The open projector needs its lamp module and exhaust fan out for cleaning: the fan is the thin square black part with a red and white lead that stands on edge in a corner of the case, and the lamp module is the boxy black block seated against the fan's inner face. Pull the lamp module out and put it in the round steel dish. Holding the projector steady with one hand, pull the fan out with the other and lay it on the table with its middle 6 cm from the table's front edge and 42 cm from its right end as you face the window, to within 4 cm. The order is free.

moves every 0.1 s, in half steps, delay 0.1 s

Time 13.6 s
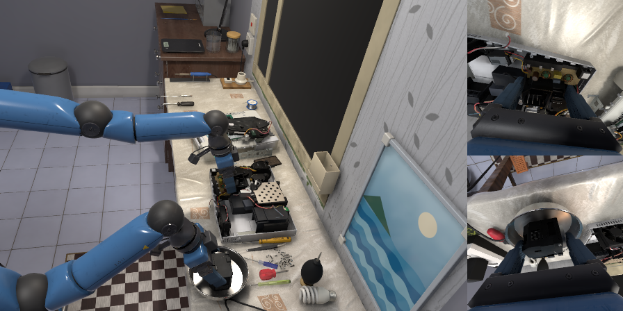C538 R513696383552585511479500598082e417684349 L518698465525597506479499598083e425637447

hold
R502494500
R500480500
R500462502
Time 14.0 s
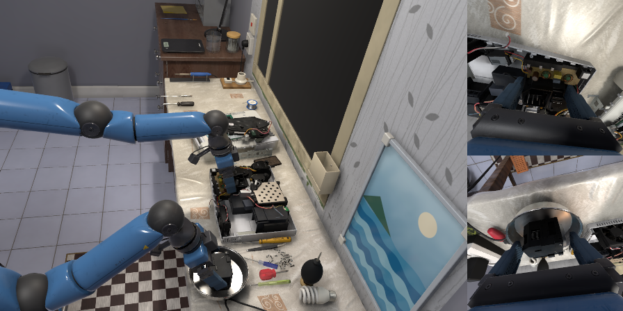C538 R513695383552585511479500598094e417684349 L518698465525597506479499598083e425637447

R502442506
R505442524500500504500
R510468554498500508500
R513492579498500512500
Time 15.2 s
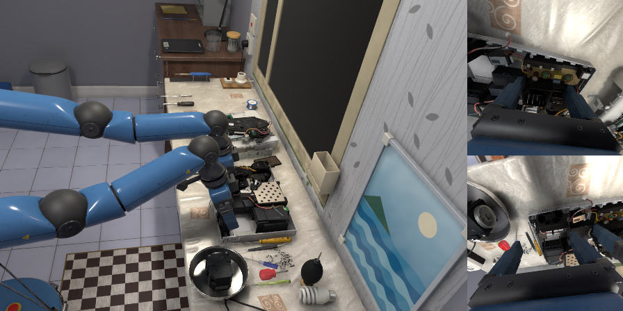C538 R519686422535594507480500598094e432644373 L518698465525597506479499598083e425637447

R503502518
hold
hold
hold
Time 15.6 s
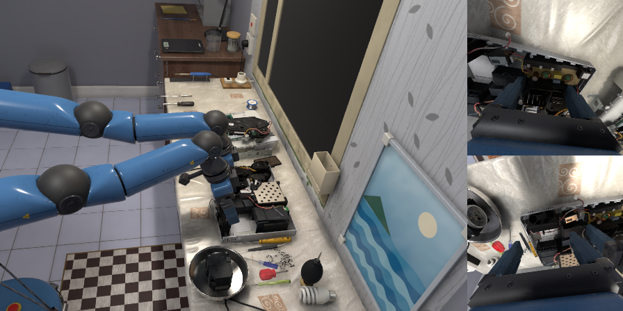C538 R519687426534594507480500598094e434631376 L518698465525597506479499598083e425637447

hold
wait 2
R502500500
hold
hold
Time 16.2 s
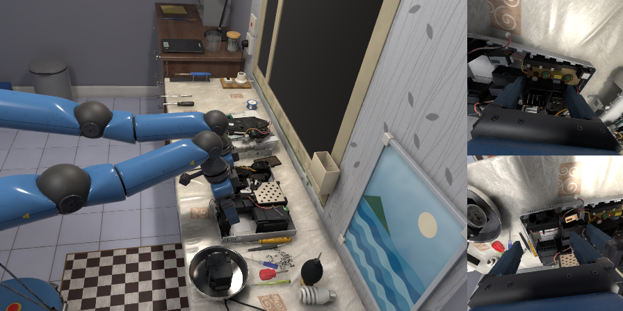C538 R520687426534594507480500598094e434630376 L518698465525597506479499598083e425637447

hold
R500516500500500500492
R500532500
R498536498e504484502
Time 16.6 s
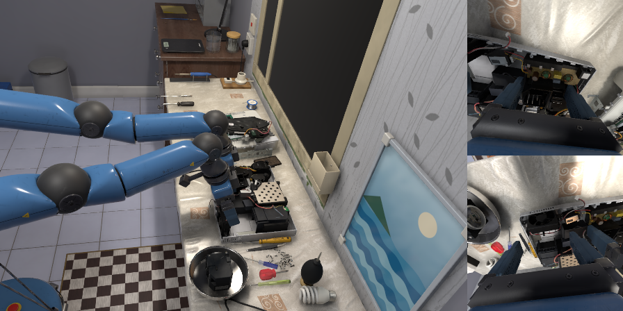C538 R519689426534594507480500598094e434630376 L518698465525597506479499598083e425637447

R498520498e502482500 Le502504500
R500506500e504492502
R500502500
hold
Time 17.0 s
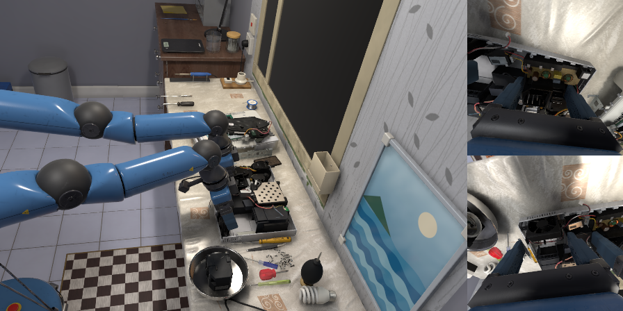C538 R519693425534594507480500598086e434627377 L518698465525597506479499598083e425637447

hold
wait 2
R504506502502498496500e494564496
R504510502502498492500e480610491
R500514500502500490500e478596491
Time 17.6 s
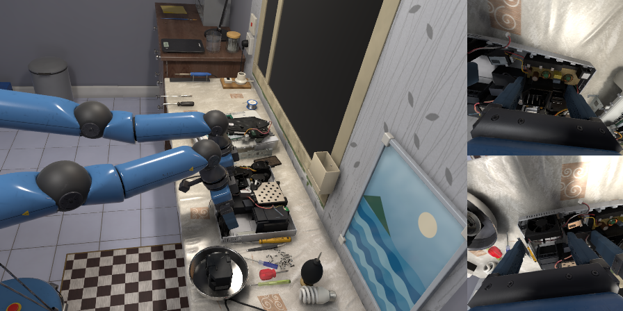C538 R520693426535593508479500598086e434632376 L518698465525597506479499598083e425637447

R500512500502500490500e482564493
R500514500e486532495
R500518500500500498500e494512500
Re498502500
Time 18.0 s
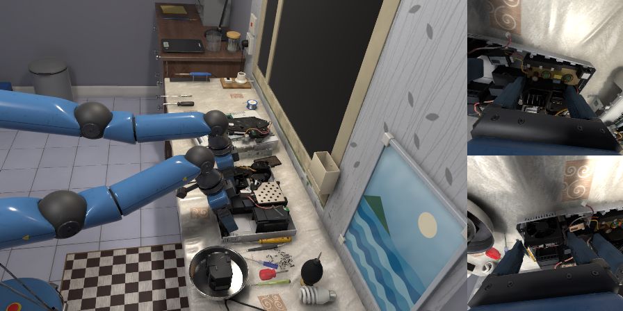C538 R519696426541591509479500598086e430647375 L518698465525597506479499598083e425637447

R500504500
hold
hold
R500500500500500500460
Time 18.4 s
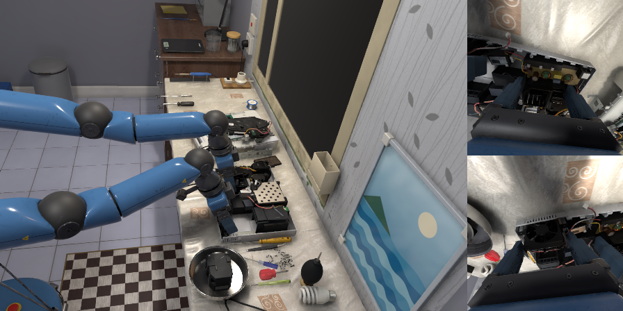C538 R519698426541591509479500598086e430647375 L518698465525597506479499598083e425637447

R500500500500500500460
R500500500500500500460
R500500500500500500460
R500500502500500500490
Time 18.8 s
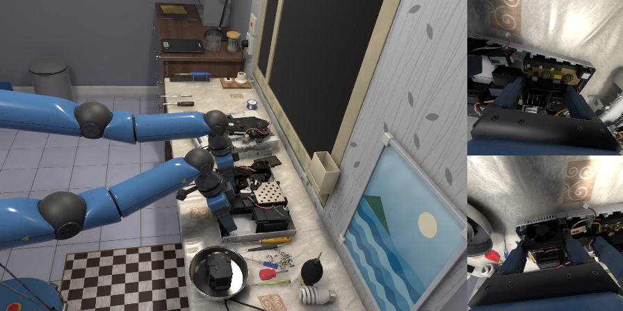C538 R519697426541591509479500598072e430648375 L518698465525597506479499598083e425637447

R500500502500500500490
R500498500500500500490
R502490500 L500504498
R502478500
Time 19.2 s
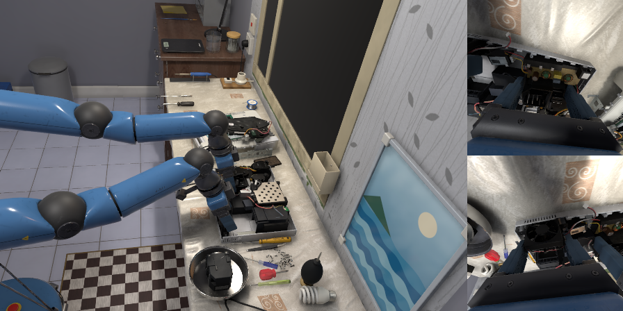C538 R519697426541591509479500598071e430647375 L518698465525597506479499598083e425637447

R500462500
R500454500
R500458500
R502466498
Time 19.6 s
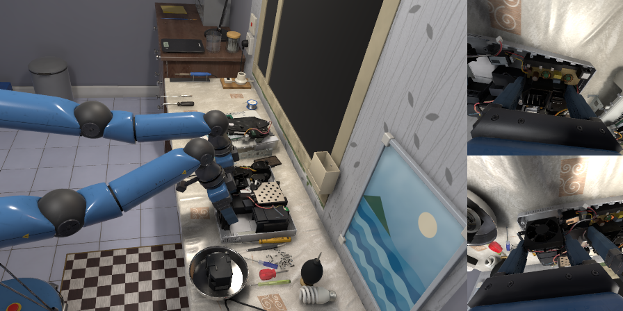C538 R519689426541591509479500598071e430646375 L518698465525597506479499598083e425637447

R502482498
hold
hold
hold
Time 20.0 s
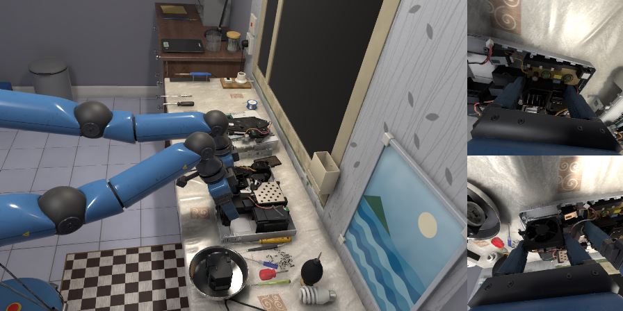C538 R519685426541591509479500598071e431644375 L518698465525597506479499598083e425637447

hold
hold
R494500500502500488500 L500504498498500500511
R486502499505500474500
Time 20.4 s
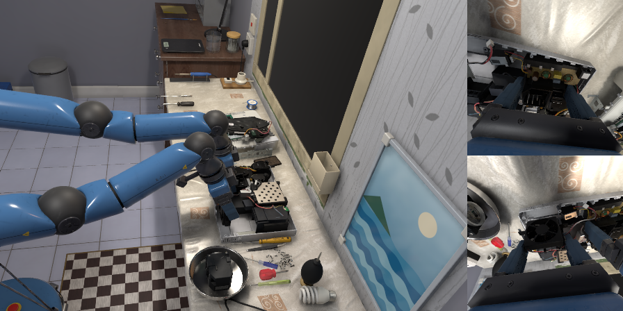C538 R520685426542590509479500598071e431644375 L518698465525597506479499598083e425637447

R480506499507500468500
R480502497507500466500
R480500497507500466500 L500504500500500500500
R480500497507500466500
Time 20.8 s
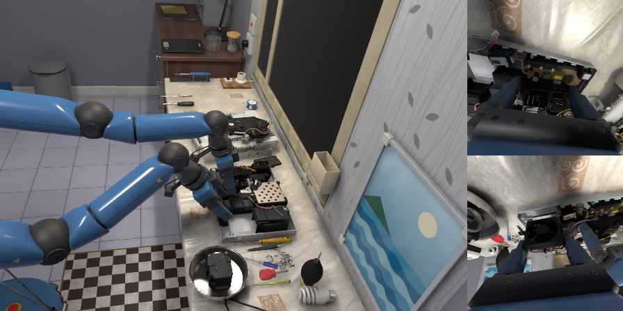C538 R515686426562577514479500598071e421666372 L518698464525597505479500598094e425637447

R480500497507500466500 L500502500
R478500499507500464500 L500498500
R478498497507502464500 L500484500
R478498497505500466500 L500464500
